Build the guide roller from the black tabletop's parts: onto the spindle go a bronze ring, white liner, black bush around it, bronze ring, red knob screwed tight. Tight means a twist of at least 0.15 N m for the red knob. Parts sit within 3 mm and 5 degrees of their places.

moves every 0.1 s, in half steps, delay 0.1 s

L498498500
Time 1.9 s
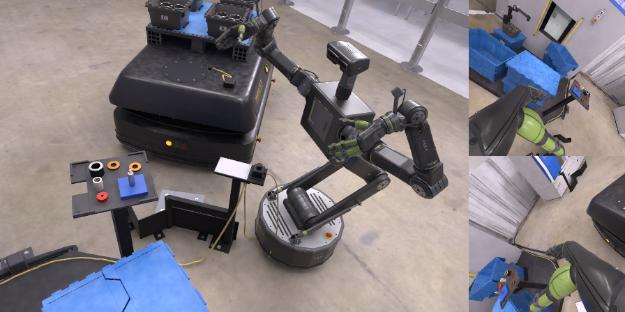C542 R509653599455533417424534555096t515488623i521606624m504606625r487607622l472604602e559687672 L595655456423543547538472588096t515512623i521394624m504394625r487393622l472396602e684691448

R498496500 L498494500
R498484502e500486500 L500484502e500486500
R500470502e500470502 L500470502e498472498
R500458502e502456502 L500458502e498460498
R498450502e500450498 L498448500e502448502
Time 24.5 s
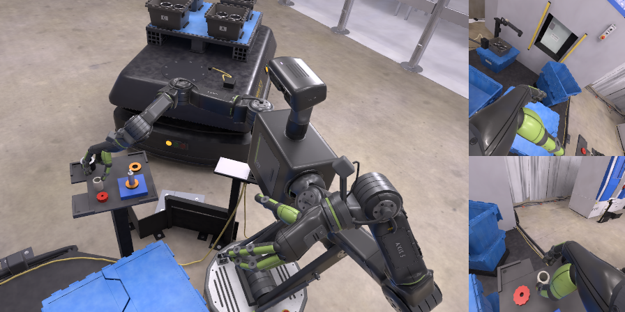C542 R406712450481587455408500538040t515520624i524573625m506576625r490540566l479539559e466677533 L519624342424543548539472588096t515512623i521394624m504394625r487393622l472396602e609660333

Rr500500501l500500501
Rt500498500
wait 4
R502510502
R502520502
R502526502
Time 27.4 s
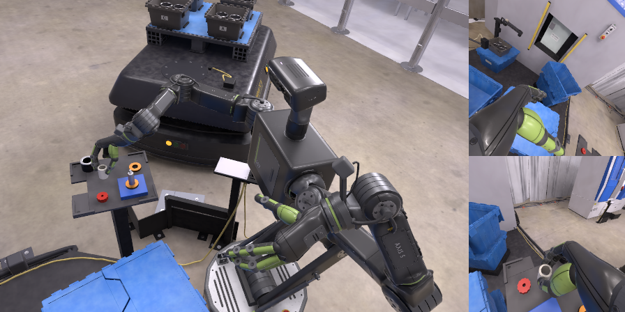C542 R413705450481587455408500538023t516528624i523566625m506567625r491540560l479540554e467674536 L519624342424543548539472588096t515512623i521394624m504394625r487393622l472396602e609660333

R576452506500502500500t500513497l500501498
R568460506t500514496i499494499m500492497
R548484505r499501499
R526508503
R512514502t501511497i499495498m500493497r499501499
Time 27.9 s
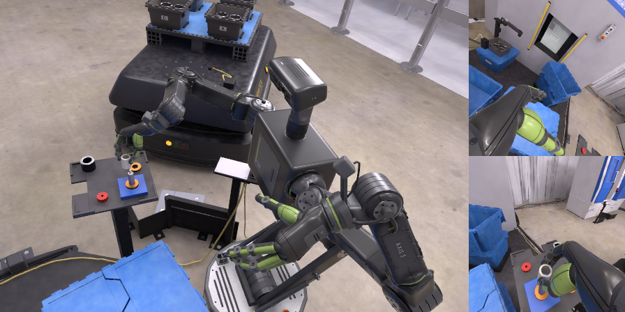C542 R434692452480587455408499539023t515528624i524565625m506566625r490541557l478541551e469668538 L520624342424543548539472588096t515512623i521394624m504394625r487393622l472396602e609660333

Rt500509498i500497499m500494498r500502499
hold
R500500502
hold
hold
hold
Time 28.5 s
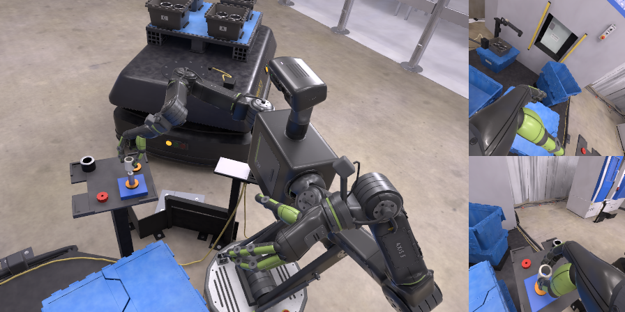C542 R435695452480587455408500539023t515528624i524565625m506566625r490543556l478542551e469669538 L520624342424543548539472588096t515512623i521394624m504394625r487393622l472396602e609660333

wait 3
R500506500507500497500
R501512496513500494500
R501516496
R500516500504500499500
R501514504
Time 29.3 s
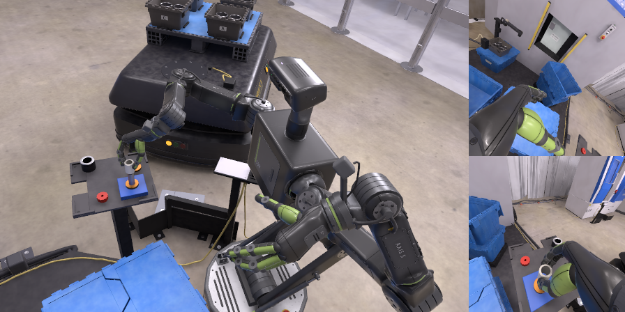C542 R435698451483590460408500539023t515528624i524565625m506566625r490543556l478542551e468669535 L520624342424543548539472588096t515512623i521394624m504394625r487393622l472396602e609660333

R501512504
R501510504
R502506502
R500506502
R500506502
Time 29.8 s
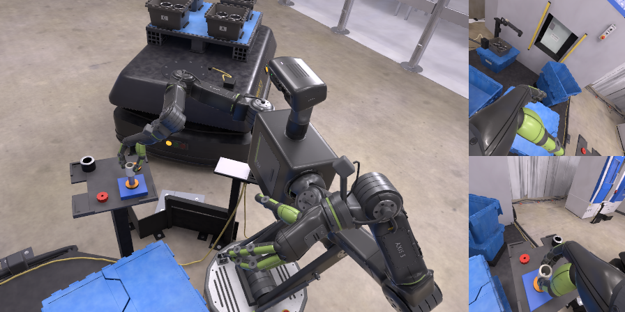C542 R435701451483590461408499539023t515528624i524565625m506566625r490543556l478542551e468670535 L520624342424543548539472588096t515512623i521394624m504394625r487393622l472396602e609660333

hold
hold
hold
R502510502
R502522502
R502534502
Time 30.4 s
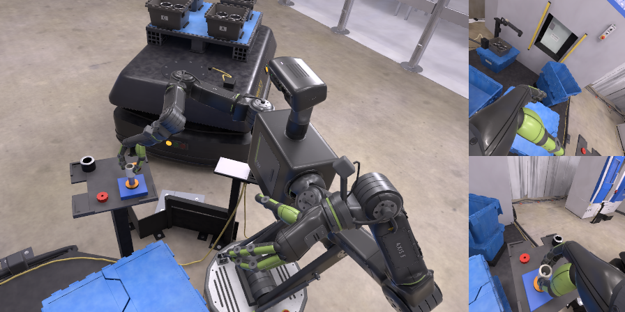C542 R435702451483590461408499539023t515528624i524565625m506566625r490543556l478542551e467671535 L520624342424543548539472588096t515512623i521394624m504394625r487393622l472396602e609660333

R502538502
R502532502
R502522502t501507498m500495498
R502512502t500502500i500499500m500498500
R502506502t500499500i500501500m500501500
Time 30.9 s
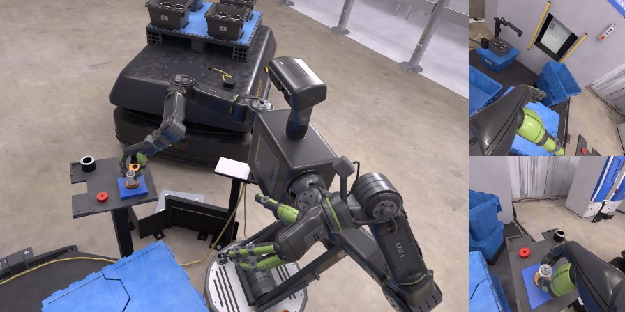C542 R435711451483590461408499539023t515528624i524565625m506567625r490543556l478542551e467675536 L520624342424543548539472588096t515512623i521394624m504394625r487393622l472396602e609660333

Rt500497500i500503500m500503500
R500500502t500495500i500505500m500505500
Rt500494500i500507500m500506500r500498504l500499501
Ri500504500m500504500r500499504l500498505
Rr500498507l500499504
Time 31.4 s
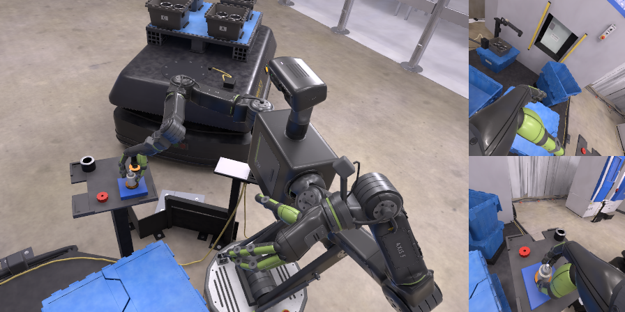C542 R435712451483590461408499539034t515522625i524571625m506572626r490542557l478541551e467676536 L520624342424543548539472588096t515512623i521394624m504394625r487393622l472396602e609660333

R501496504
R503484507r500501503l500500502
R504466509m500499500r500500502
R502442511r500500502l500500502
R496426513t500494500i500506500m500505500
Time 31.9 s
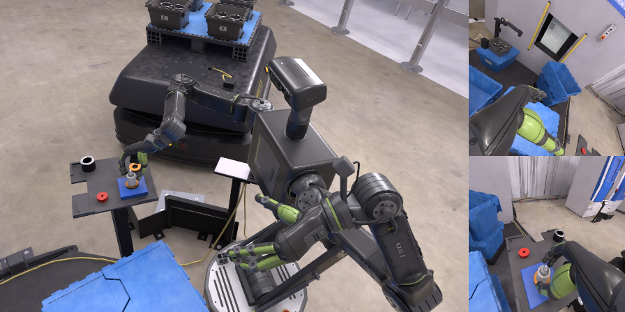C542 R435709452483590461408499539038t515520625i524573625m506574626r490541564l478540557e468674537 L520624342424543548539472588096t515512623i521394624m504394625r487393622l472396602e609660333

R467444523498504500500t500490500i500511500m500511500r500500501l501500502
R437474533496508501500t500491500e510490522
R419502540496508501500
R415520543495508503500l500499501
R413526543495510503500
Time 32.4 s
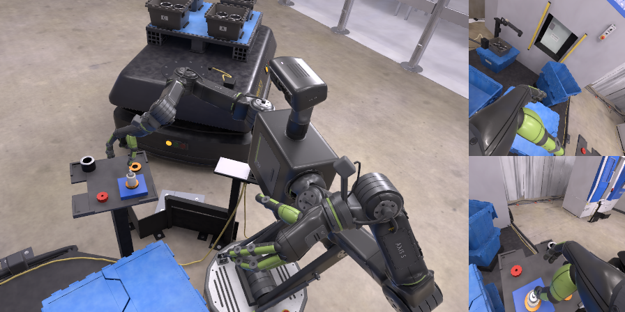C542 R424698458481590460410500543058t515511625i524583625m506584626r490541566l479540559e470670541 L520624342424543548539472588096t515512623i521394624m504394625r487393622l472396602e609660333

R413524543495510503500
R415526541495510503500
R417526540495510503500
R426524535495510503500
R442522528497508504500
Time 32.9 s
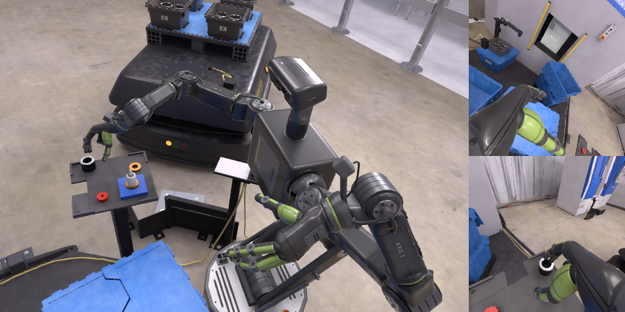C542 R400705469476588458414500551059t515510625i524584625m506584626r490541566l478539560e470675543 L520624342424543548539472588096t515512623i521394624m504394625r487393622l472396602e609660333

R464526518
R484526509
R495518503
hold
hold
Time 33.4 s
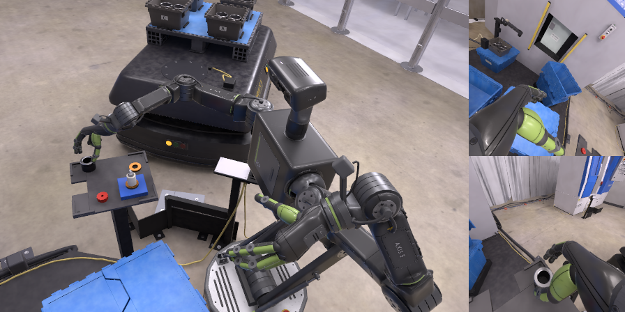C542 R391712473473587458416500554059t515510625i524584625m506584626r490541566l478539560e470678542 L519624342424543548539472588096t515512623i521394624m504394625r487393622l472396602e609660333

hold
hold
hold
R502496500
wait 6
R502510502
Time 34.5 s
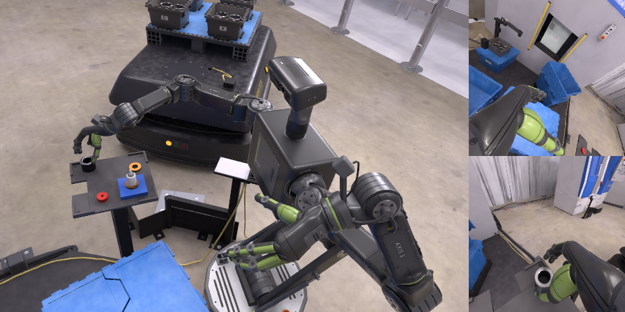C542 R391712473473587458416500554059t515510625i524584625m506584626r490541566l478539560e470678542 L520624342424543548539472588096t515512623i521394624m504394625r487393622l472396602e609660333

R502520502
R502526502
R502526502t500501500i500499500m500499500
R500520502498502500500t500506500i499497500m500497499l500500499
R500512500t500505500i500495500m500495500l501500500
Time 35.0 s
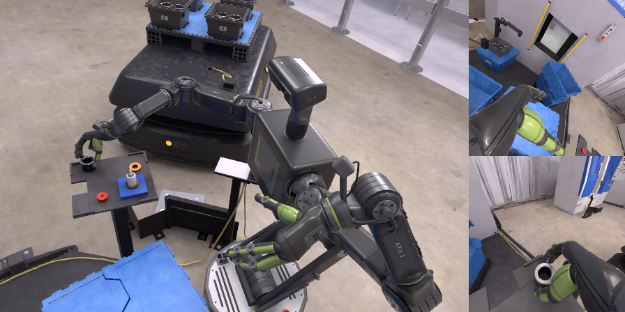C542 R391718473473587458416500554058t515510625i524583625m506584626r490541566l478539560e470680542 L519624342424543548539472588096t515512623i521394624m504394625r487393622l472396602e609660333

R502506500500500500500t500504500i500495500m500495500
R502504502t500504500i500495500m500495500
Rt500504500i500495500m500495500 L502498502
R502498502t500504500i500495500m500495500
Rt500499500i500495500m500499500
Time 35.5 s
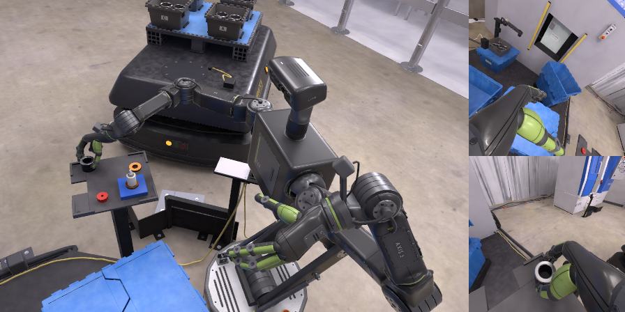C542 R391719473473587458416500554045t515516625i524576625m506577625r490541566l479539560e470681542 L520624342424543548539472588096t515512623i521394624m504394625r487393622l472396602e609660333

Rt500504499i500499500m500498499
Rt500513498i499496499m500494498r500500498l500500498
Rt501522495i499492498m500490497r500500497l500500497
R502494502t501522495i499491498m500490497
R502480502t502522495i499489498m499488497r500500497l501500497
R504464501r500500497
R524450490500496500500l501501498
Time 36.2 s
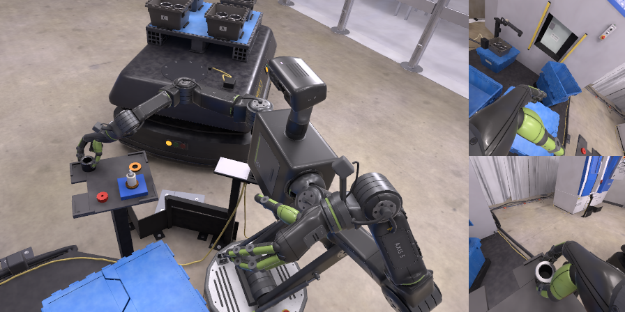C542 R391718473473587458416500554041t515519624i524574625m506576625r490540562l479539556e470681542 L519624342424543548539472588096t515512623i521394624m504394625r487393622l472396602e609660333

R551442479500494500500i499490498m500488497r500500497l500500498
R571442468500492500500
R582450462500490500500r500501497l500500498
R587452459500490500500
R587452459500490500500
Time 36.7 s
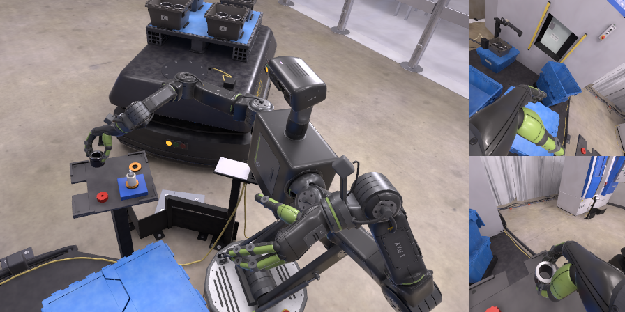C542 R405706466475587457413500549041t515518624i524573625m506575625r491541558l479539553e471676543 L520624342424543548539472588096t515512623i521394624m504394625r487393622l472396602e609660333

R587452457500490500500r499501499l500501499e496474489
R587452459500490500500e495468483
R580456462500490498500
R571466468498490498500r500501499l500501499
R551486477
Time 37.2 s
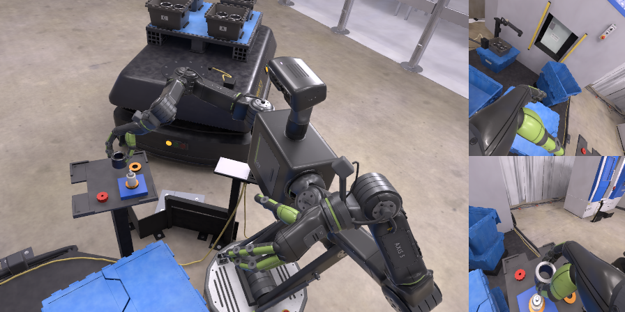C542 R427694455479587455409500542041t515518624i524573625m506575625r490542557l479540552e470669540 L519624342424543548539472588096t515512623i521394624m504394625r487393622l472396602e609660333

R528508489500498500500
R513512496
R504506501
hold
hold
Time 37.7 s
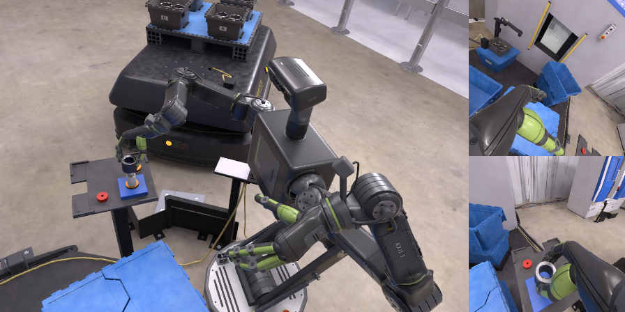C542 R435694451480587454408500539041t515518624i524573625m506575625r490543556l478541551e469669538 L519624342424543548539472588096t515512623i521394624m504394625r487393622l472396602e609660333

hold
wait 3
R501508504502500498500
R501520504505500497500
R502524502
R502522502
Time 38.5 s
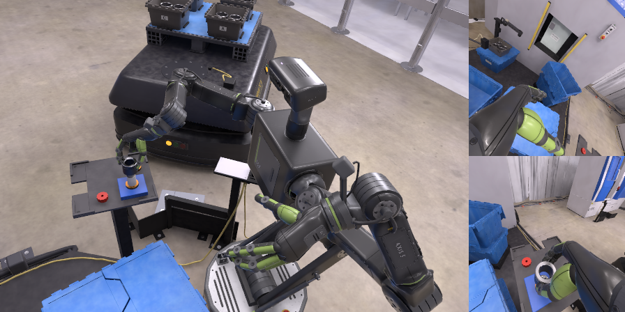C542 R435698451482588456408500539041t515518624i524573625m506575625r490543556l478541551e469669538 L520624342424543548539472588096t515512623i521394624m504394625r487393622l472396602e609660333

R502518502
R501512504
R501506504
R502504502
R502504502
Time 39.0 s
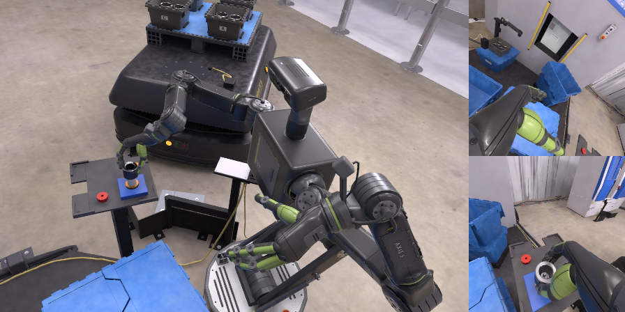C542 R435702451482588456408500539041t515518624i524573625m506575625r490543556l478541551e468672538 L519624342424543548539472588096t515512623i521394624m504394625r487393622l472396602e609660333

R502504502
hold
hold
hold
R502506502
R502516502
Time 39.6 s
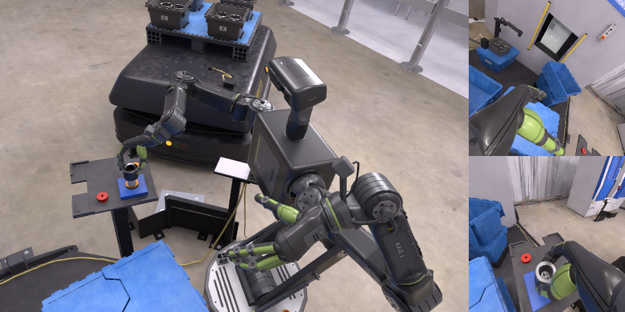C542 R435704451482588456408500539041t515518624i524573625m506575625r490543556l478541551e468673538 L519624342424543548539472588096t515512623i521394624m504394625r487393622l472396602e609660333

R502524502
R502528502
R502524502
R502516502t502516497i499492499m500491498
R502508502t501506499i500497499m500497499
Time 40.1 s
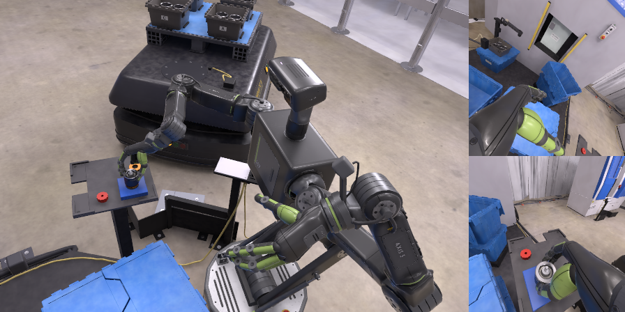C542 R435711451482588456408500539041t515518624i524573625m506575625r490543556l478541551e468676538 L519624342424543548539472588096t515512623i521394624m504394625r487393622l472396602e609660333

R502504502t500499500i500501500m500501500
R502498502t500497500i500503500m500503500
R501492504t500496500i500505500m500505500
R503486507t500493500i500508500m500507500r500500503l500500503
R504480511t500495500i500506500m500505500r500499504l500499503
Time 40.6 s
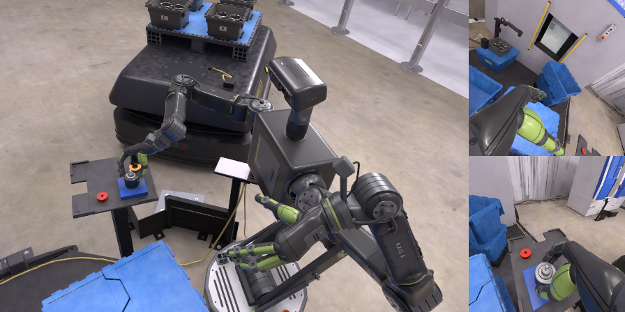C542 R435711451482588456408500539050t515514624i524578625m506580626r490543556l478541551e468676538 L520624342424543548539472588096t515512623i521394624m504394625r487393622l472396602e609660333

R504472513t500498500m500502500r500498507l501498506
R504472513r500499504l500499504
R504482509r500500503l500500503
Rr500500502l500500502
R500498502r500500502
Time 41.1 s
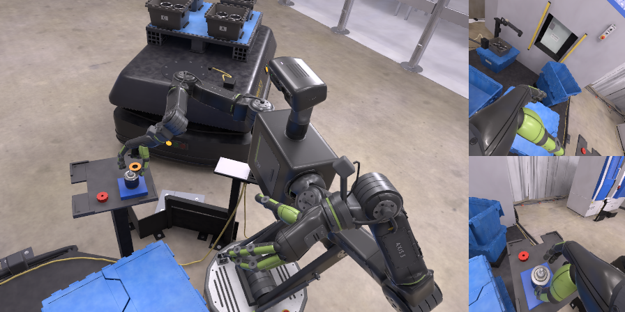C542 R436705453482588456408500539057t515511624i524583625m506583626r490541563l478540557e469674540 L520624342424543548539472588096t515512623i521394624m504394625r487393622l472396602e609660333

Rr500500502
Rl501500501
Rr500499501
hold
hold
R500500502
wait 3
Rt500499500i499501500m500499499
Rt500494501i498507501m500488496
Rt500486501i495515501m499470480
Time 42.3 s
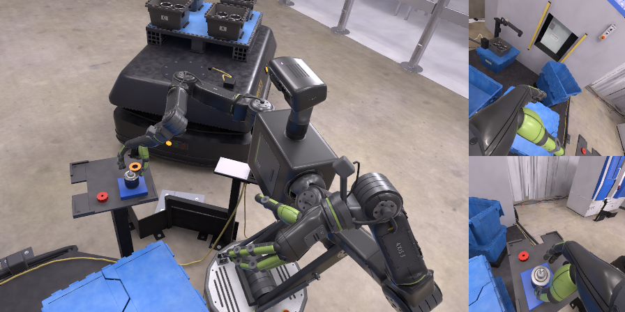C542 R435706453482588456408500539057t515511624i524583625m506583625r490540566l479539559e469674540 L520624342424543548539472588096t515512623i521394624m504394625r487393622l472396602e609660333

Rt500481499i494519499m500465462
Rt501484498i494514498m501476460
Ri496507498
hold
Rt500499500m500500494
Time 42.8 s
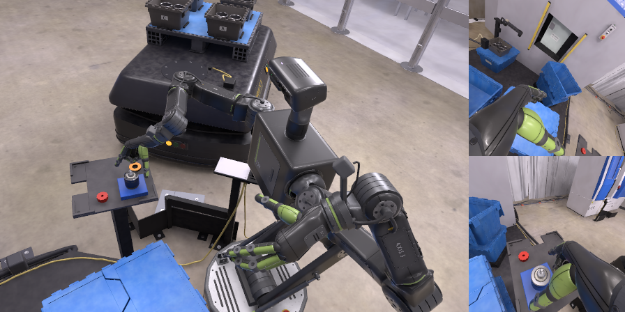C542 R435706453482588456408500539070t515489623i516604624m506544580r490540566l479539559e469674540 L520624342424543548539472588096t515512623i521394624m504394625r487393622l472396602e609660333

hold
R501502508500498500500t500511501i500489501
R496510520502494500500t500513501i500483500
R494522533502492498500t500514501i500485496
R491530547502488498500i500486486
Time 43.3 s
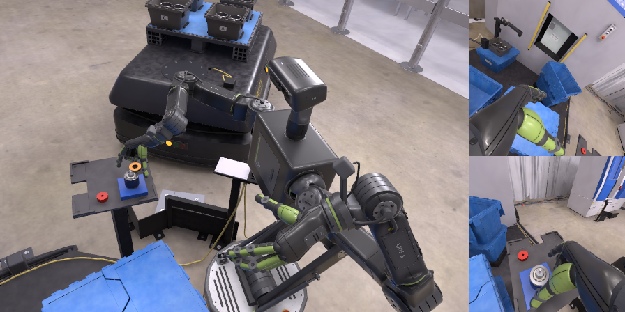C542 R435707455483588456407500537059t515495624i515594625m506544574r490540566l479539559e470675542 L520624342424543548539472588096t515512623i521394624m504394625r487393622l472396602e609660333

R490534553504486499500i500495492
R488536555504486501500t500500497i500497492
R488536553504486501500t500505493i500499496
R490536553504486499500t500504493
R491532547502486498500t499503493
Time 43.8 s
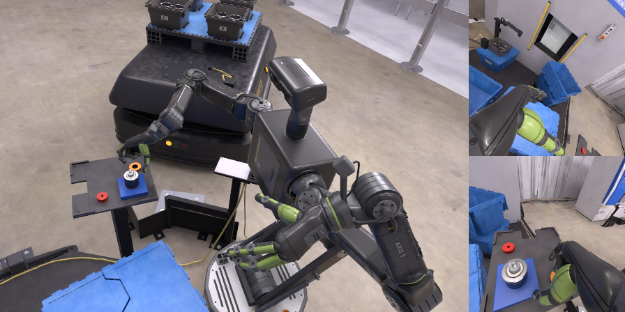C542 R433716468489590458403500525041t516506623i515581611m506544574r490540566l479539559e479679556 L520624342424543548539472588096t515512623i521394624m504394625r487393622l472396602e609660333

R491524537502490500500t499504492
R496514524502494500500t500504492
R498504512t500502501i500498500
R499500504t501504502i501494499m500500497r500500498l500500499
Rt500501497i500501500m500500499r500500501l500500501
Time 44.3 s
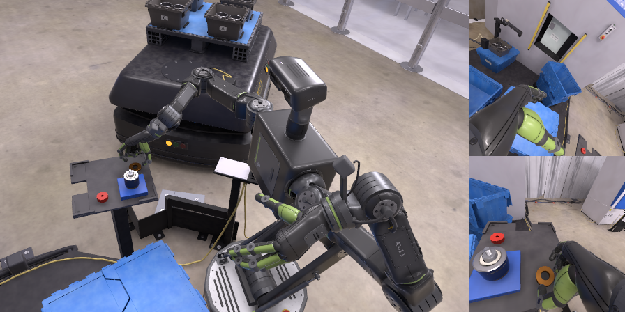C542 R431722476493591459402500517034t515512612i515580610m506544574r490540566l479539559e486681564 L520624343424543548539472588096t515512623i521394624m504394625r487393622l472396602e609660333

Rt500500495m500500501r500500501
hold
Ri500501500
hold
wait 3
R500510500
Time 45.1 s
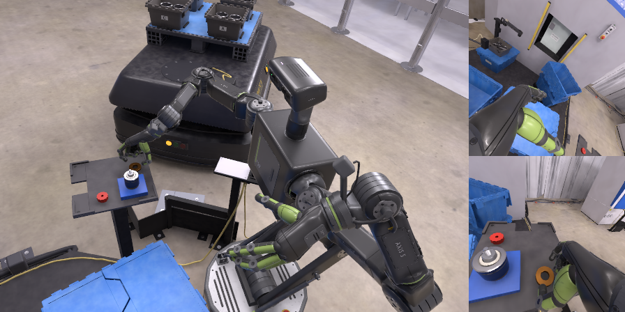C542 R431722476493591459402500518034t515513609i515580610m506544574r490540566l479539560e486681564 L520624342424543548539472588096t515512623i521394624m504394625r487393622l472396602e609660333

R500520498
R500524498e498498500
R500522500e498498498
R500516502e500502500
R500512502t501505497i501495497e502506502
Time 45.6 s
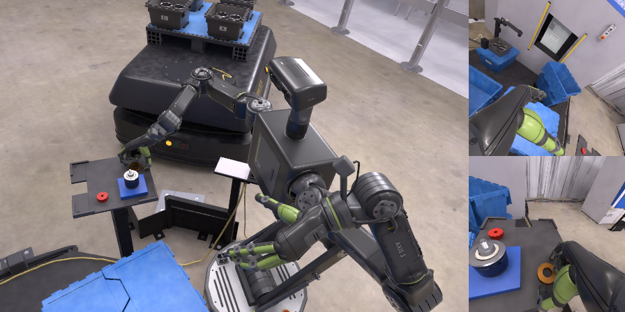C542 R431727476493591459402500518034t515513609i515580610m506544574r490540566l479539560e485681563 L520624342424543548539472588096t515512623i521394624m504394625r487393622l472396602e609660333

R500508502t501506497
Ri501496498
R500502500t500504500i500495500
Rt500499500
Rt500502500i500498500l500500499
Rt500507499i501495498m500500497r500500498l500500498
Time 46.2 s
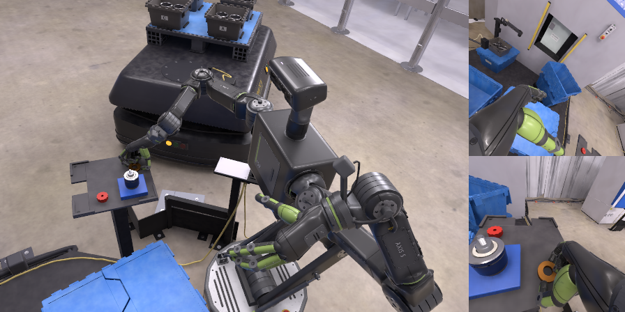C542 R431729476492591459402500518026t516518607i516574608m506544574r490540566l479539560e485682563 L520624342424543548539472588096t515512623i521394624m504394625r487393622l472396602e609660333

Rt500512497i501491496r500500497l500500497
Rt501512497i502490496m500500497r500500497
R500498502t501512497i502489496m500500497r500500497l501501497
R500484502t501512497m500500497r500500497
R498466502m500500497r500500497l501501498
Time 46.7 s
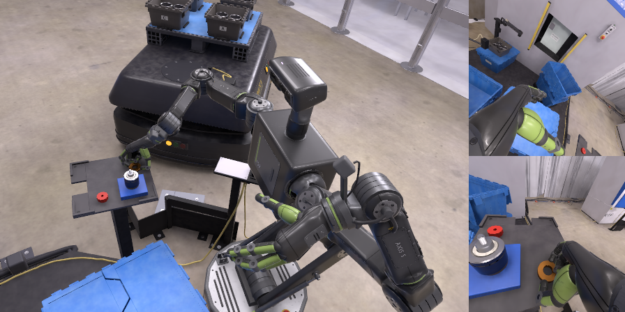C542 R431729476493591459402500518024t516520606i517573607m506544570r490540562l479540556e485682563 L520624342424543548539472588096t515512623i521394624m504394625r487393622l472396602e609660333

R500446500t501508498i501492498m500500497r500500497l500500498
R501434496t501507498i501493498m500500497l500500498
R504424480500502500500t501508498i501492498m500500497r500501497l500500498
R506422458500506500500t500510498i501491497m500500497l500500498
R509434430500510500500t500511497i501490496l500501498
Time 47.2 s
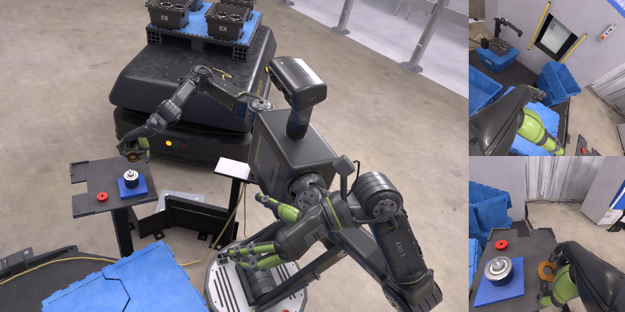C542 R431712473492591459402500519024t517520606i517574607m506544565r491540558l479541553e484678562 L520624343424543548539472588096t515512623i521394624m504394625r487393622l472396602e609660333

R512450415500512500500t501512497i502488496m500501498r499501499
R511464417500514500500l500501499e446468409
R511472429500514500500r499501499
R509492453r500502499
R507512475
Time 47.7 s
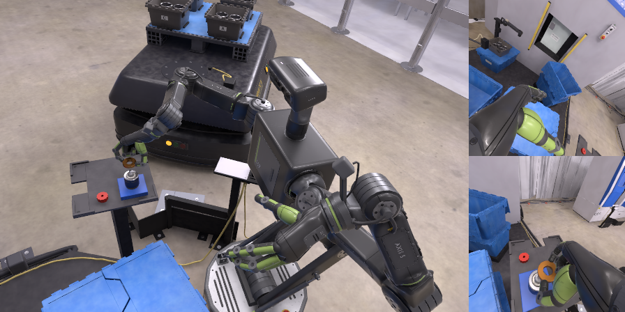C542 R434702452487591460405500530024t516520607i517573607m506545563r490542556l478542551e470670541 L519624342424543548539472588096t515512623i521394624m504394625r487393622l472396602e609660333

R501514494
R500504500
R502500502
hold
hold
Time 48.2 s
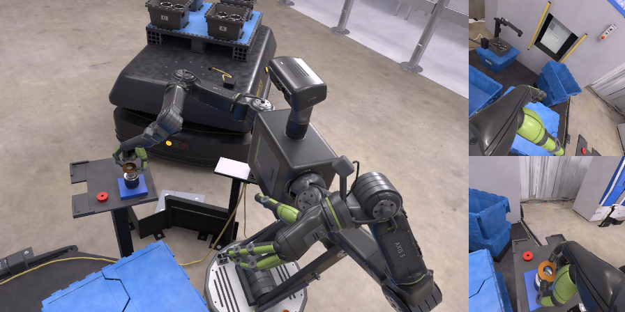C542 R434704450487591460405500530024t516520607i517573607m506545563r490543556l478542551e468671538 L519624342424543548539472588096t515512623i521394624m504394625r487393622l472396602e609660333

hold
hold
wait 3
R500506502
R501514504
R501518504
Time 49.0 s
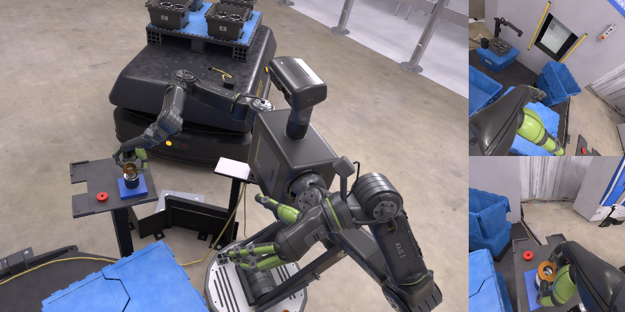C542 R434705450487591460405500530024t516520607i517573607m506545563r490543556l478542551e468671538 L520624342424543548539472588096t515512623i521394624m504394625r487393622l472396602e609660333

R500516502
R500512502
R502510502
R502508502
R502506502
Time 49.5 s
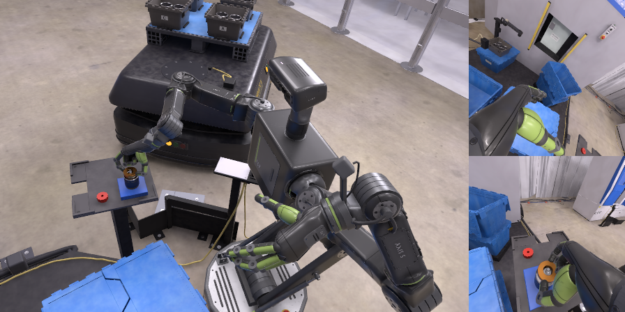C542 R434710450487591460405500530024t516520607i517573607m506545563r490543556l478542551e468673538 L520624342424543548539472588096t515512623i521394624m504394625r487393622l472396602e609660333

R502504502
R500502502
R500500502
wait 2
R500500502t501506499i501494499
R500502502t500499500i500499500
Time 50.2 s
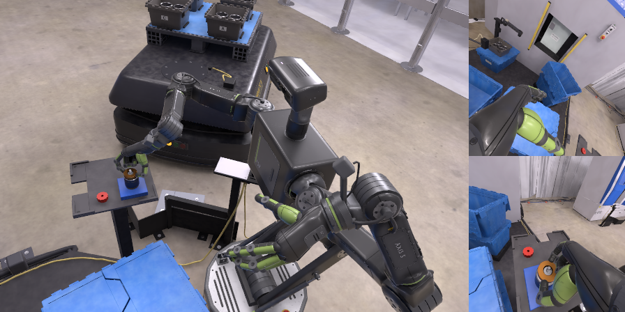C542 R434711450487591460405500530024t516520606i517573607m506545563r490543556l478542551e468674538 L520624342424543548539472588096t515512623i521394624m504394625r487393622l472396602e609660333

Rt500498500i500502500
R501494504t498496500i500504499
R502482509t499494504i499507504m500499503r500499502l500499501
R504470511t499494504m500499507r500497503l501497503
R504462513t500497503i499503503m500498507r500499505l500499504
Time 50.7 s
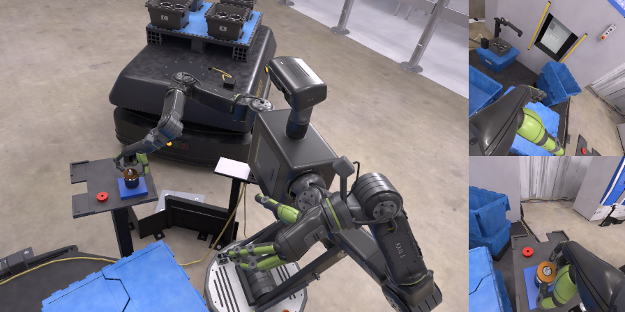C542 R434710451487591460405500530031t515516608i516578609m506544563r490543556l478542551e469674539 L520624342424543548539472588096t515512623i521394624m504394625r487393622l472396602e609660333

R505460515m500500506r500499503l500499503
R504474511m500500505r500500502l500501504
R501490504r500500502l501499504
Rr500500502l501499504
R500498502r500500502
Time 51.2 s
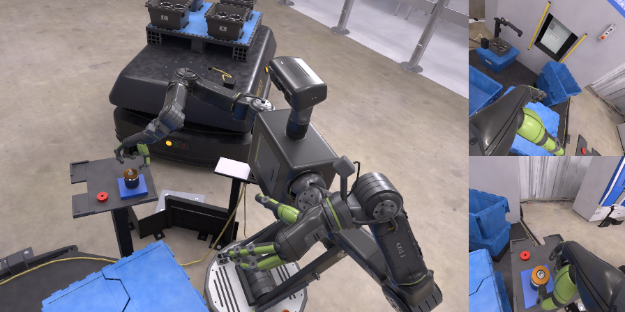C542 R435703453487591460405500530035t515513611i515581611m506543573r490541562l478540557e470671540 L520624342424543548539472588096t515512623i521394624m504394625r487393622l472396602e609660333

Rr500500502l500500501
Rt501498502i500503504m500500504r500499501
Rt502492509i502511511m499505522r500499501
Rt500484512i503519512m499527543r500499501
Rt500480509i507518507m500552544r500500502
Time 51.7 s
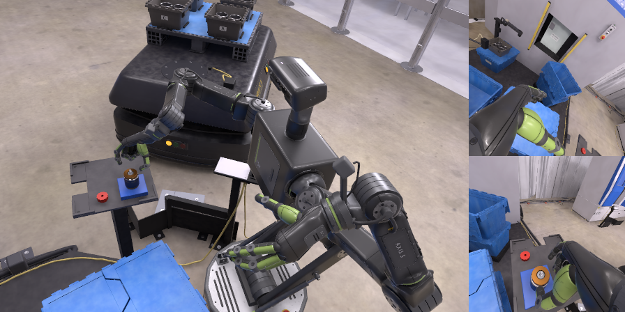C542 R435703453487591460405500530046t517507617i516591621m506545590r490540564l478539559e470671540 L520624342424543548539472588096t515512623i521394624m504394625r487393622l472396602e609660333

Rt499485503i506508502m501554525
Rt500493500i505504500m501533506
Rt499497500m501516500
hold
hold
